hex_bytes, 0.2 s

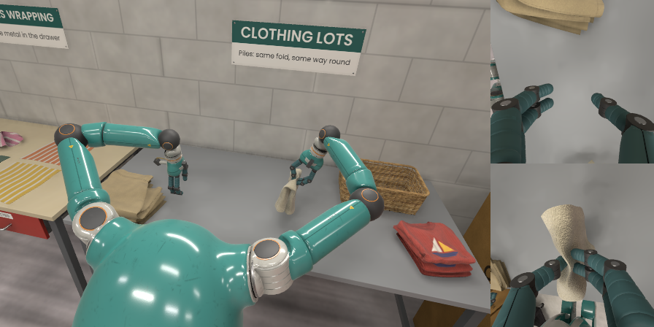R 237 645 947, -33 93 16, 85 37 -39, 3, tips 0 -14 146, 12 6 146, -12 7 146. L -225 671 923, 6 97 25, 22 -25 94, 54, tips 0 36 145, 12 -35 147, -12 -35 147. Base. Camera 828, 2 52 85, 100 -4 0

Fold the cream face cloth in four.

8638326C67D184987EFFF800800800800800800800800800800800800800800800931800800800800800800800800800800800800
